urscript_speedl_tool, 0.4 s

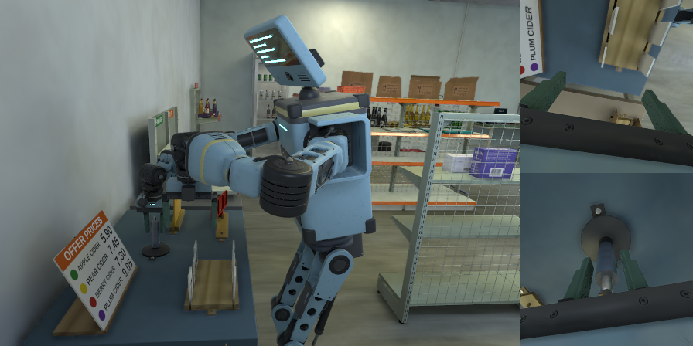R -360 531 1109, -1 100 0, -100 -1 -9, 40. L -169 369 819, 1 100 0, 100 -1 8, 110. Base. Camera 619, 1 26 96, 100 -4 0

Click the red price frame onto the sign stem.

speedl(in_tool([-0.010, -0.006, -0.131, 0.00, 0.00, -0.05]), a=5) # right
rq_move(162) # right
speedl(in_tool([0.000, 0.000, 0.000, 0.00, 0.00, 0.00]), a=5) # left
rq_move(0) # left
set_base([0.000, 0.000, 0.000])
